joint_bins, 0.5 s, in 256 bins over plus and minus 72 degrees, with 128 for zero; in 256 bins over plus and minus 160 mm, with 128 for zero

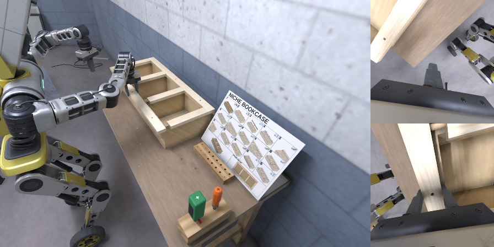R joints 79 -13 -72 51 69 -98 -31, 487 106 154, 1 0 -100, 100 4 1, 44. L joints 90 75 -71 126 102 -106 -3, 329 298 252, -1 0 -100, -82 -57 1, 0. Torso joints 360. Base. Camera 255 -919 810, 37 65 -66, 87 -49 1

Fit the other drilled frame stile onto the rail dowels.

128 129 128 130 128 127 129 78 128 128 128 128 128 128 128 0 128 128 128 128
